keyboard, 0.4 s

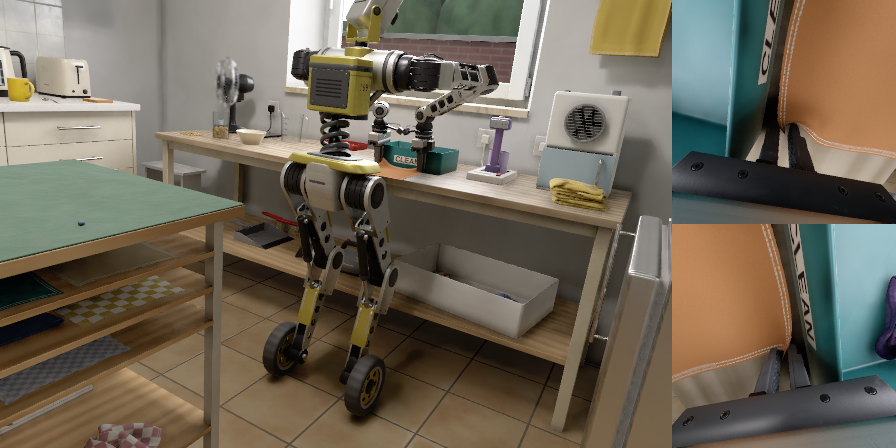R 363 316 1983, 6 99 9, 53 -10 84, 13. L 202 317 2085, 6 99 9, -54 10 -84, 13. Base. Camera 1121, 2 28 96, 100 -8 0

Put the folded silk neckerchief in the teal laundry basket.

R> a1 s1 z5 L> a1 w1 z5
